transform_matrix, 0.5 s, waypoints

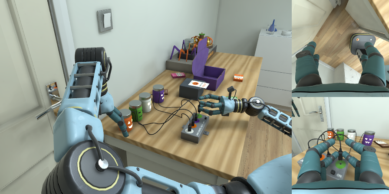R 588 7 99, 34 94 0, 94 -34 0, 23, tips 19 -20 132, 19 19 131, -19 11 130, -19 -11 130. L 363 439 192, 0 0 -100, 0 -100 0, 112, tips 19 66 131, 19 -66 131, -19 -66 131, -19 66 131. Base. Camera -151 411 576, 86 -18 -47, -21 -98 -2
right matrix: 0.002 0.941 0.338 0.588 0.000 -0.338 0.941 0.007 1.000 -0.002 -0.001 0.099; gripper: 0.023; thumb: 0.019 -0.020 0.132; index: 0.019 0.019 0.131; middle: -0.019 0.011 0.130; ring: -0.019 -0.011 0.130
left matrix: 1.000 0.001 -0.001 0.363 0.001 -1.000 -0.001 0.439 -0.001 0.001 -1.000 0.192; gripper: 0.112; thumb: 0.019 0.066 0.131; index: 0.019 -0.066 0.131; middle: -0.019 -0.066 0.131; ring: -0.019 0.066 0.131
base: 0.000 0.000 0.000

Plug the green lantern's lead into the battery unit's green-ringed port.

right matrix: -0.029 0.941 0.338 0.588 -0.016 -0.339 0.941 0.008 0.999 0.022 0.025 0.089; middle: -0.019 -0.037 0.082; ring: -0.019 0.037 0.083
left matrix: 1.000 0.001 0.000 0.363 0.001 -1.000 0.000 0.439 0.000 0.000 -1.000 0.192
